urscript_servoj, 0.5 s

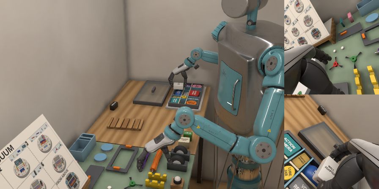R joints -41 15 57 123 53 -63 -13, 184 -535 864, 0 0 -100, 93 -37 0, 55, tips 15 11 124, 24 81 125, 6 81 125. L joints 27 25 -19 107 17 -83 25, 524 238 907, 0 0 -100, -100 0 0, 96, tips 15 12 123, 21 -106 124, 4 -106 125. Torso joints 345. Base. Camera 758 1203 1668, -18 -89 -43, -98 21 -3
servoj([-0.7103, 0.2607, 0.9940, 2.1426, 0.9324, -1.0938, -0.2280]) # right
rq_move(110) # right
set_thumb([0.015, 0.011, 0.124]) # right
set_index([0.024, 0.081, 0.125]) # right
set_middle([0.006, 0.081, 0.125]) # right
servoj([0.4747, 0.4386, -0.3401, 1.8694, 0.3048, -1.4570, 0.4296]) # left
rq_move(0) # left
set_thumb([0.015, 0.012, 0.123]) # left
set_index([0.021, -0.106, 0.124]) # left
set_middle([0.004, -0.106, 0.125]) # left
set_torso([0.345])
set_base([0.000, 0.000, 0.0000])

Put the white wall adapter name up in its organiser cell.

servoj([-0.8794, 0.0685, 1.1524, 2.1216, 1.1253, -1.0068, -0.4175]) # right
rq_move(150) # right
set_thumb([0.015, 0.022, 0.123]) # right
set_index([0.023, 0.076, 0.125]) # right
set_middle([0.006, 0.074, 0.124]) # right
servoj([0.4767, 0.4384, -0.3406, 1.8706, 0.3043, -1.4599, 0.4300]) # left
